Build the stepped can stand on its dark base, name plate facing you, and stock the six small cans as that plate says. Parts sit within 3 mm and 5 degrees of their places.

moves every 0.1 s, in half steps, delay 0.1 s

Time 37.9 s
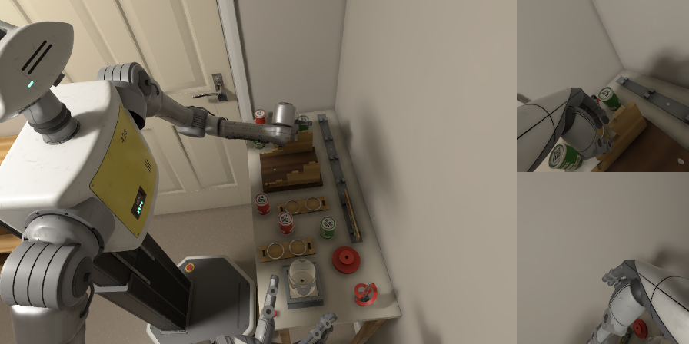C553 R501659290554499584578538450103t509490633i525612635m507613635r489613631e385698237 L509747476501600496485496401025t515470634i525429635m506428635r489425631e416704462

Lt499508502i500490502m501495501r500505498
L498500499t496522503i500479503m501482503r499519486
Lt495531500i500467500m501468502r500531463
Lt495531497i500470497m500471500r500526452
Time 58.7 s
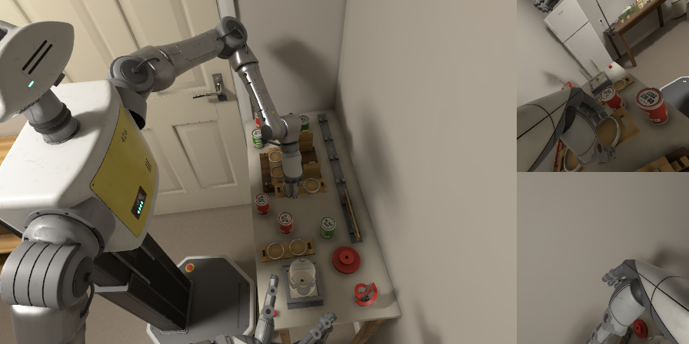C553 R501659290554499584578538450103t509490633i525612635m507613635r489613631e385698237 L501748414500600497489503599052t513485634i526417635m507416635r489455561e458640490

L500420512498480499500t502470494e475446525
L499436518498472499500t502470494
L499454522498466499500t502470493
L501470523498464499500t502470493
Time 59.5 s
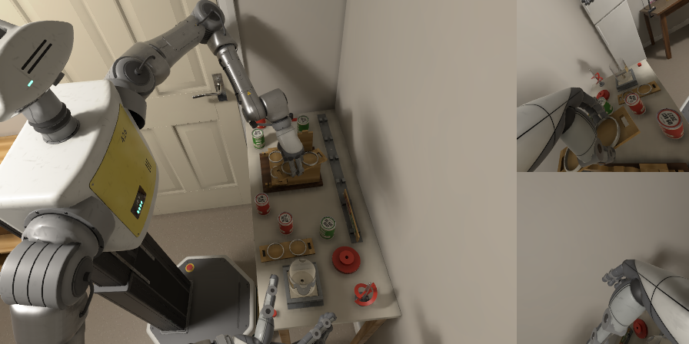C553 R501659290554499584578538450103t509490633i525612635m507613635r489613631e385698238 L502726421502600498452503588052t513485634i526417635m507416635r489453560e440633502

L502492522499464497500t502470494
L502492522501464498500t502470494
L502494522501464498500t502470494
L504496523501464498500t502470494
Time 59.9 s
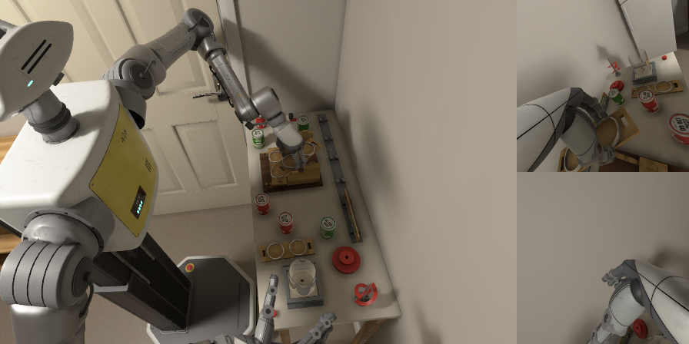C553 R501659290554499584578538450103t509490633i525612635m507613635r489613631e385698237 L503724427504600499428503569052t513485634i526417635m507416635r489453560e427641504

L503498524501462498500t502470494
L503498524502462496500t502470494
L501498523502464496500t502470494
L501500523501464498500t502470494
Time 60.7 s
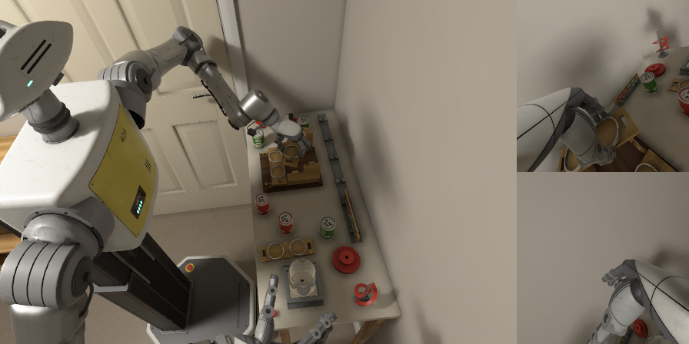C553 R501659290554499584578538450103t509490633i525612635m507613635r489613631e385698238 L505725437505600503403504525052t513485634i526417635m507416635r489453560e418653503

L502522522503464499500t501470494e494544483
L503538520503468499500t501470494e494552478
L501554514503474499500t501470494m499514496e491558475
L501554507501486498500t501470494e495548477
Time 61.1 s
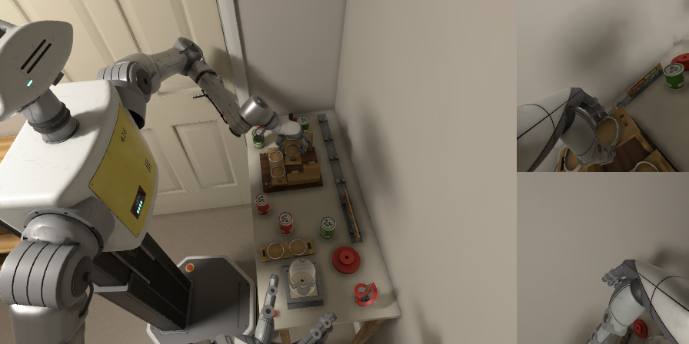C553 R501659290554499584578538450103t509490633i525612635m507613635r489613631e385698238 L506730442505600505400505500052t513485634i526417635m507416635r489453560e416662500

L497546501t501470493
L496536500t501470493
L497528501502500501500t501470493
L498518499t501470494
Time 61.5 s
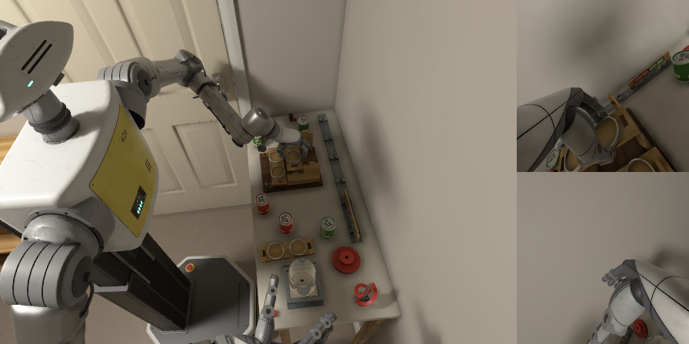C553 R501659290554499584578538450103t509490633i525612635m507613635r489613631e385698238 L506740443505600506400505494052t513485634i526417635m506416635r489453560e414670496

L498508499t501471494
L498502499t501471494
Lt501470494
Lt501470494
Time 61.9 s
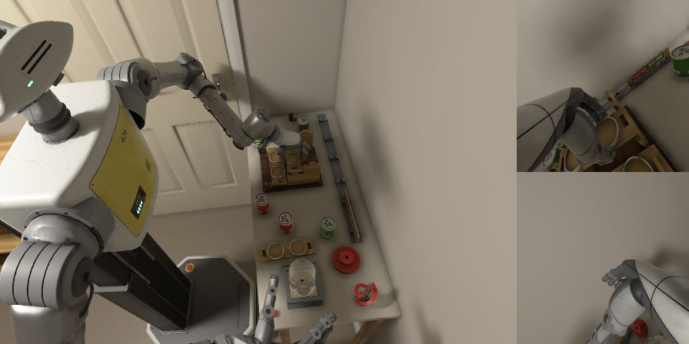C553 R501659290554499584578538450103t509490633i525612635m507613635r489613631e385698238 L506743443504600506400504493052t513485634i526417635m506416635r489453560e414672495

Lt501470494
Lr500503501
hold
Lr500503501
Lr500503502
hold
Lr500502501
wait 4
L498502499499498497500
L498506499
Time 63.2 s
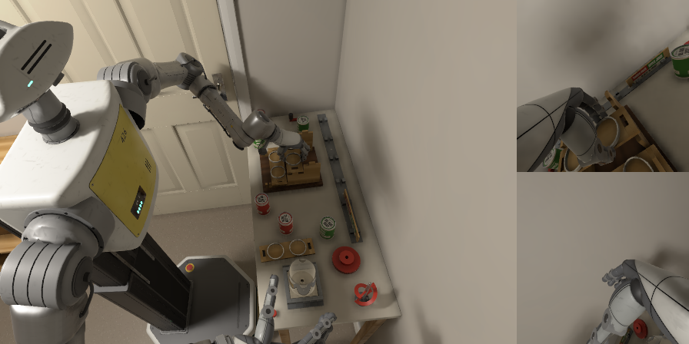C553 R501659290554499584578538450103t509490633i525612635m507613635r489613631e385698238 L506743443504600506400505493052t513485634i526417635m506416635r489459563e414672495

L497510501499498497500
L497512501
L497512501
L498510499
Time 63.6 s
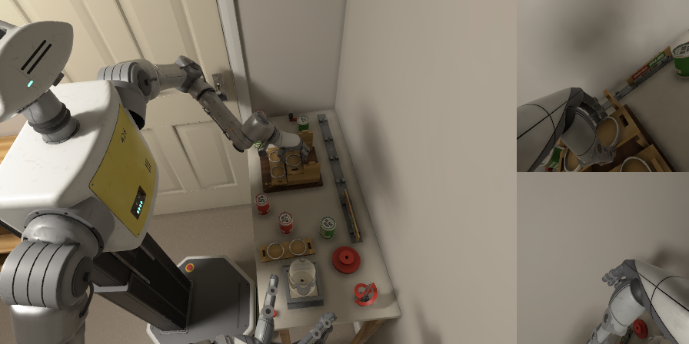C553 R501659290554499584578538450103t509490633i525612635m507613635r489613631e385698238 L506746443506600505401506492052t513485634i526417635m506416635r489459563e412674494

L498508499
L498508499
L498506499
L498504499
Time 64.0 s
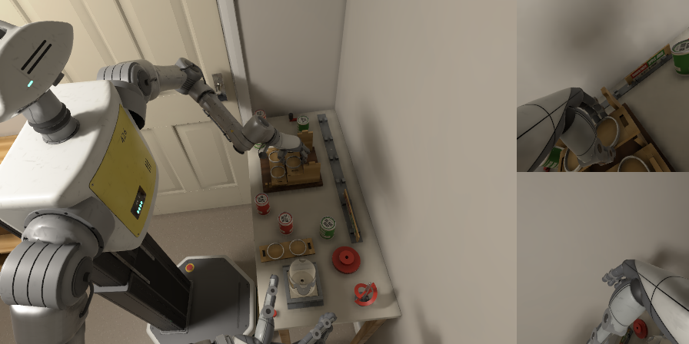C553 R501659290554499584578538450103t509490633i525612635m507613635r489613631e385698238 L506748443506600505401506492052t513485634i526417635m506416635r489459563e412675493

hold
hold
hold
L498502499
L498506499
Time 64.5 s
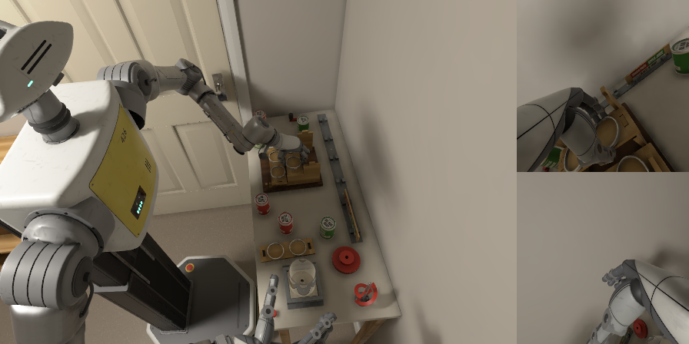C553 R501659290554499584578538450103t509490633i525612635m507613635r489613631e385698238 L506749443506600505401506492052t513485634i526417635m506416635r489459563e412676492

L497506501
L499504502
hold
L498502499
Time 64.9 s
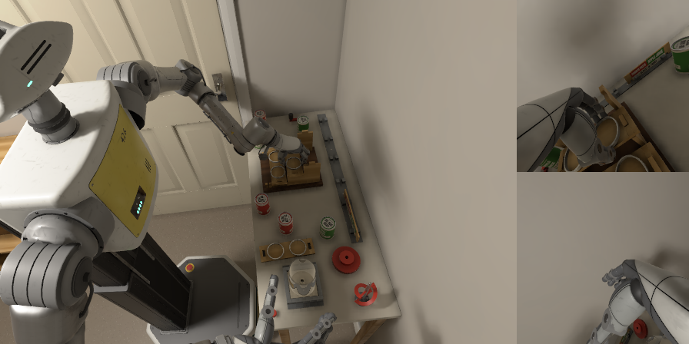C553 R501659290554499584578538450103t509490633i525612635m507613635r489613631e385698238 L506750443506600505401506492052t513485634i526417635m506416635r489459563e412677492

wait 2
Lt504478497i499511498m500511497
L497500501t501492499i500504499m500504499
Lt500501500i500499500m500499500
L497498501
Li500499500m500499500
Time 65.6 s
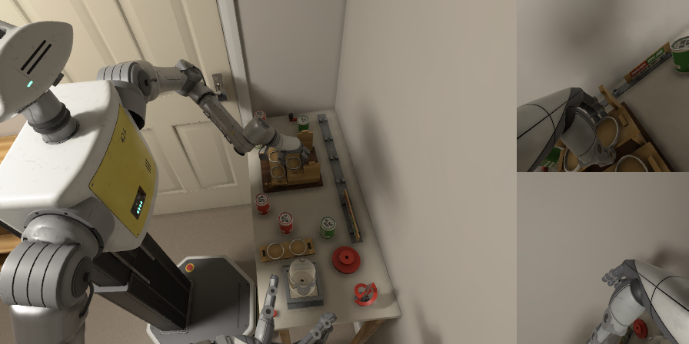C553 R501659290554499584578538450103t509490633i525612635m507613635r489613631e385698238 L506750443506600505401506492056t512487634i526415635m506415635r489459563e412677492

L498496499t500501500m500499500
L498490499t500502500i500497500m500497500
L500482500t499505500i500494500m500494500r500499503
L500472500t499506500i500492500m500493500r500499505
L498466499t499503500i500495500r500498506e508478514
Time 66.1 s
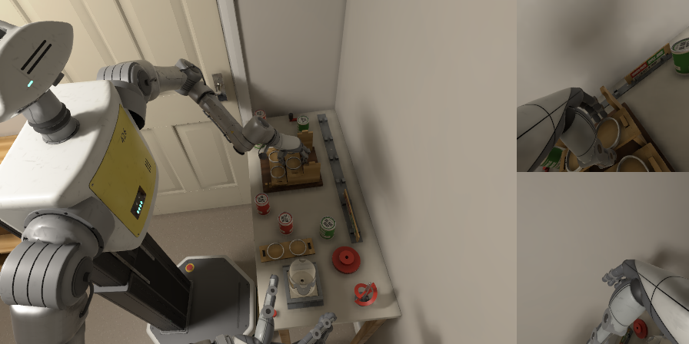C553 R501659290554499584578538450103t509490633i525612635m507613635r489613631e385698238 L506748443506600505401506492061t512489634i526412635m506412635r489459564e412676493

L497460501r500498505
L498456499
L505460491
L510468485r500500501
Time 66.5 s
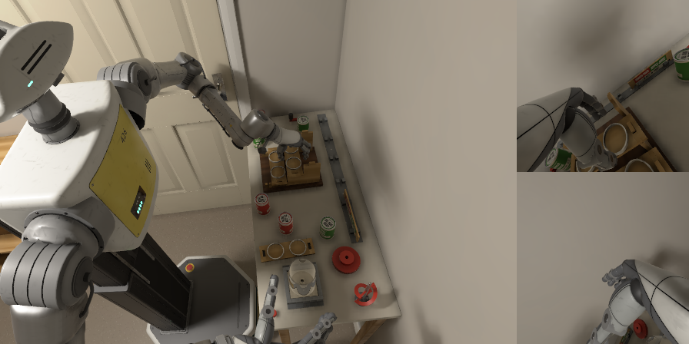C553 R501659290554499584578538450103t509490633i525612635m507613635r489613631e385698238 L507740443506600506401506492069t512492634i526407635m506407635r489457570e413671495

L508482490
L502492496
L498498499
hold
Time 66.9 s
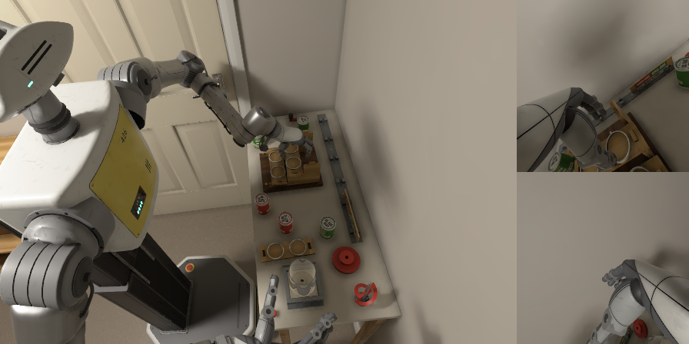C553 R501659290554499584578538450103t509490633i525612635m507613635r489613631e385698238 L508736441506600505401506492069t512492634i526407635m506407635r489457571e416670496

hold
hold
L516486484499500502500t501497500i500504500m501503500
L535476462t501493500i500507500m501507500
L555486441497500501500t502490500i500510500m500510500
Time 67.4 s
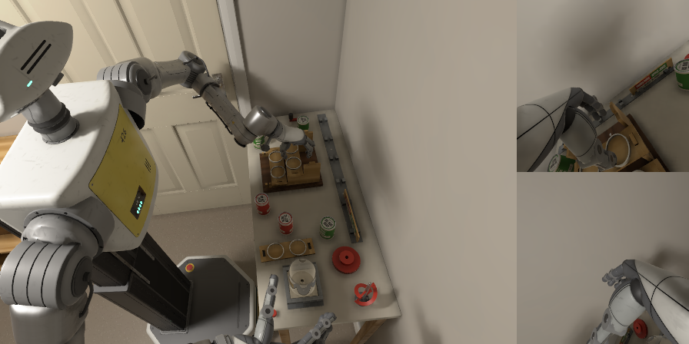C553 R501659290554499584578538450103t509490633i525612635m507613635r489613631e385698237 L511735439505600505400506492066t512491634i526409635m507408635r489457571e417671495

L567504428t502489500i500511500m500511500e578540450
L573516422497500501500t502490500i500511500m500511500
L572520423t502490500i500510500m500511500
L569524424497500501500t501492500i500505500m500505500
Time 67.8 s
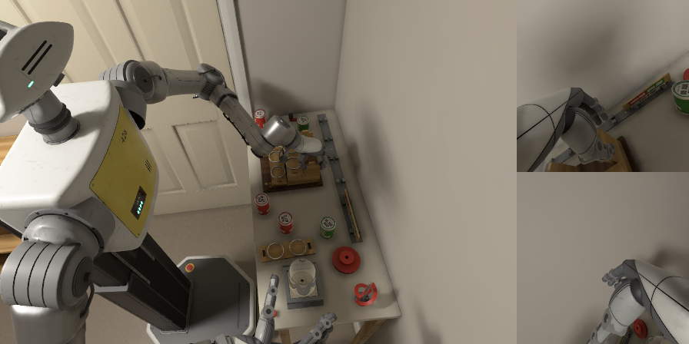C553 R501659290554499584578538450103t509490633i525612635m507613635r489613631e385699237 L527737422504600503400504492036t514477634i526424635m507424635r489457571e437681481

L571526425t500498500i500503500m500503500
L571532425498502499500t500498500m500501500
L568534426497502501500t500496499i499504499m500504499e565520419
L567538428t500500501i500501500m500501500e562516417
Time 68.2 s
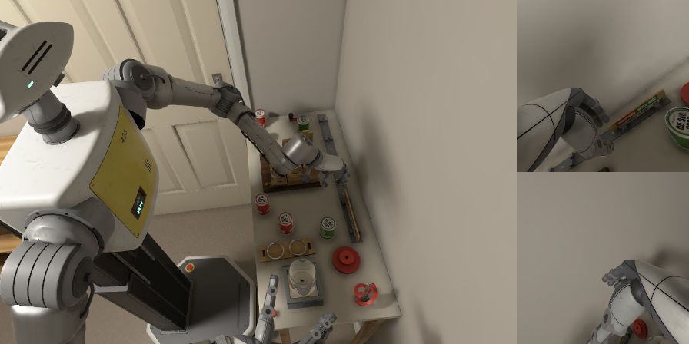C553 R501659290554499584578538450103t509490633i525612635m507613635r489613631e385698238 L542744406502600502400503493028t515472634i526428635m507427635r489457571e451687465

L566544431496500498500t500499500i500501500m500501500e554516415
L553552445t500492498i500503499m500503499r500500498
L537552461498500499500t500499500i500499500m500499500r500499500
L518542480r500500501
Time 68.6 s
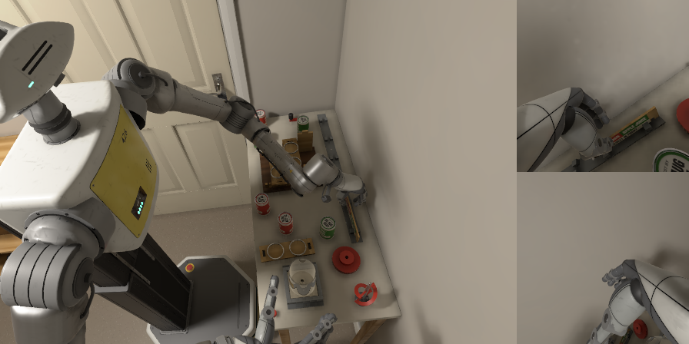C553 R501659289554499584578538450103t509490633i525612635m507613635r489613631e385698238 L553753394502600501400502493021t516468633i526430635m507430635r489457570e459689452

L504528497r500500501
L497516505
L495508504
L497504501
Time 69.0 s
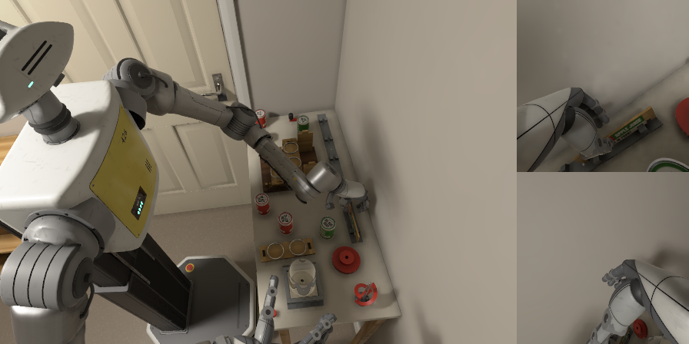C553 R501659289554499584578538450103t509490633i525612635m507613635r489613631e385698238 L555758393502600500400502493027t515471634i526427635m507427635r489457571e460691446

hold
hold
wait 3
L498498504
L497498505
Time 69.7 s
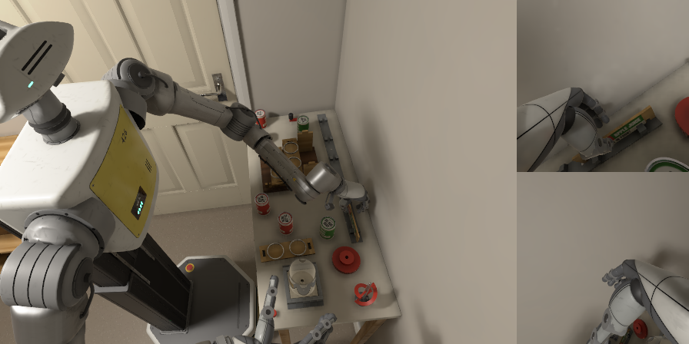C553 R501659289554499584578538450103t509490633i525612635m507613635r489613631e385698238 L555759393502600500400502493027t515471634i526427635m507427635r489457571e460691445

hold
hold
hold
L497506501t501495500i500503500m500503500
L497514501498500499500t501494500i500504500m500505500
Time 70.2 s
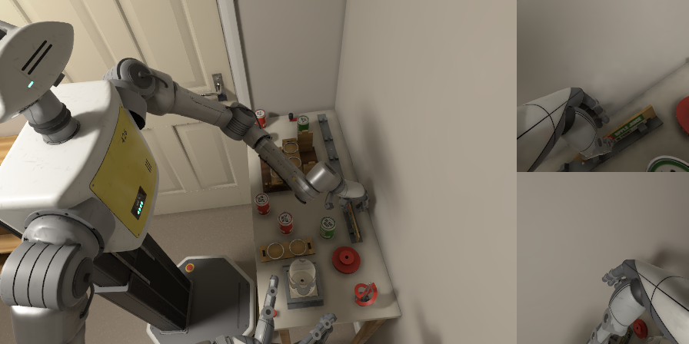C553 R501659289554499584578538450103t509490633i525612635m507613635r489613631e385698238 L555759393502600500400502493027t515471634i526427635m507427635r489457571e460691446

L497518501i500504500
L497516501t501495500i500504500m500505500
L497512501t501496500i500504500m500505500
L497508501t501496500i500504500m500505500
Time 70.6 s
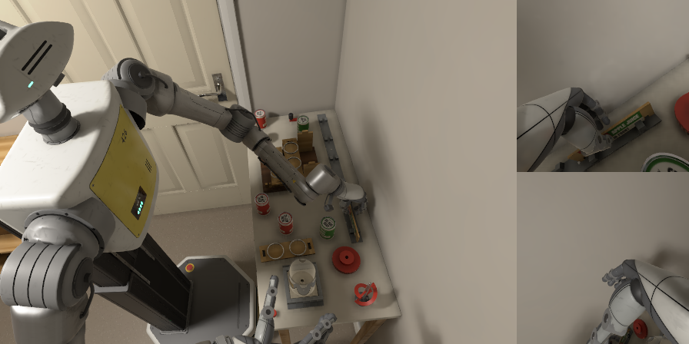C553 R501659289554499584578538450103t509490633i525612635m507613635r489613631e385698238 L555763393503600500400503493016t516465634i526432635m507433635r489457571e459693444

Lt501496500i500505500m500505500
Lt501496500i500505500m500505500
Lt501496500i500505500m500505500
Lt501496500i500505500m500505500
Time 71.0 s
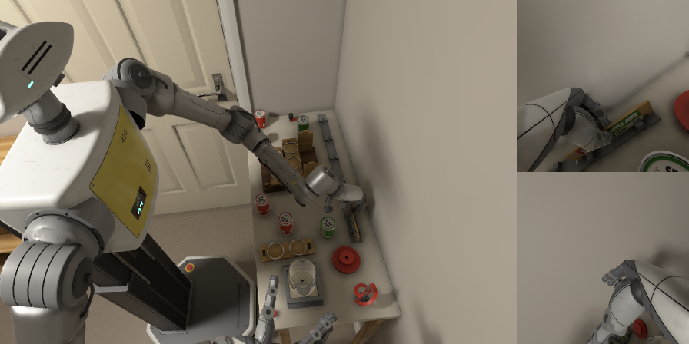C553 R501659289554499584578538450103t509490633i525612635m507613635r489613631e385698238 L554764393503600500400503493004t517459634i526439635m507440636r489457571e459693444

Lt500501500i500505500m500500499
Lt500498499i500501500m500502499
L499500502t501490497i499503499m499505498r500500499
L499498502t502481494i498505497m499508497r500500497
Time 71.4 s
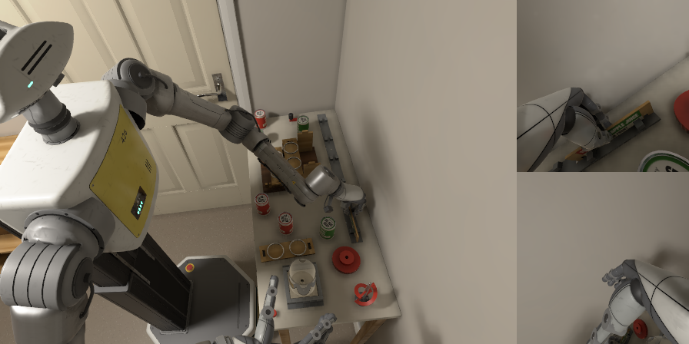C553 R501659289554499584578538450103t509490633i525612635m507613635r489613631e385698238 L554764393503600500400503493003t517460635i526442636m507441635r489457571e459693444

L499492502t503478492i497509496m499510495r500500497
L499482502t502480492r500500497
L497468501t502480492i498510496m499511494r500500497e508488514
L497456501t502480492r500500497e511484517
